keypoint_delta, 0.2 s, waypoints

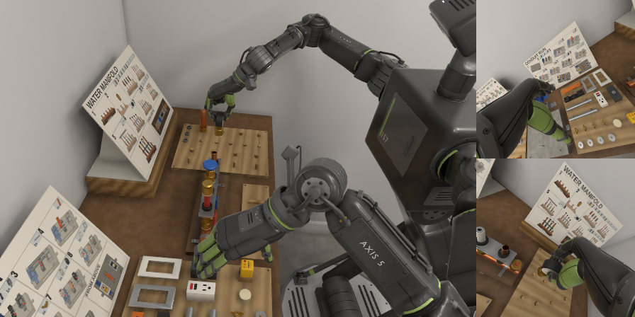R -13 607 935, 0 100 1, -100 0 6, 17, tips 15 29 124, 24 61 125, 6 61 126, -10 42 56, -22 41 51. L 36 522 356, 0 100 0, 100 0 8, 96, tips 15 12 123, 21 -106 124, 4 -106 125, -13 -107 122, -28 -104 102. Base. Camera 1635, 5 64 77, 100 -8 0

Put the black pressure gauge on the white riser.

R497481451484499501514499500t501516495i499493498m499492496r500499501l500500500 L500500499500499501500499501 B500500500
